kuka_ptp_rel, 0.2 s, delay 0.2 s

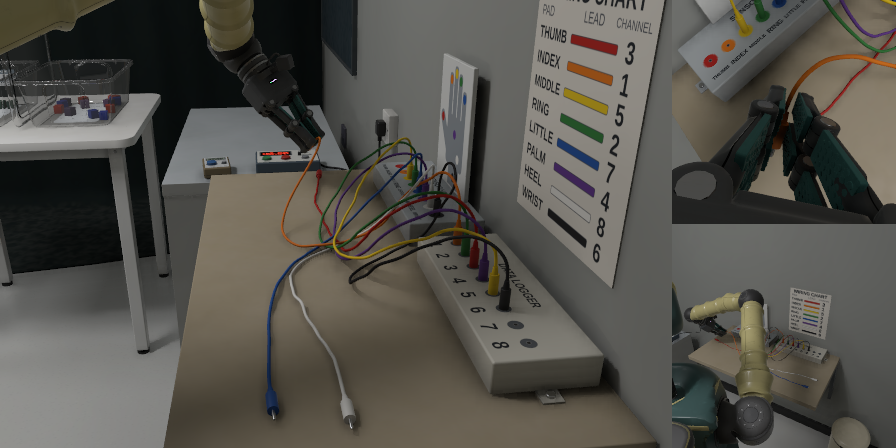R joints 114 -3 55 76 -91 -91 -18, 860 81 907, 36 -59 -72, -92 -12 -36, 10. Torso joints 526. Base. Camera 241 -920 1219, 52 76 -38, 83 -56 0

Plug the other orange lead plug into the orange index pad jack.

PTP_REL {A1 -0.17, A2 -1.62, A3 -3.69, A4 -1.70, A5 -4.05, A6 -0.19, A7 -4.45}
GRIP(0.3)
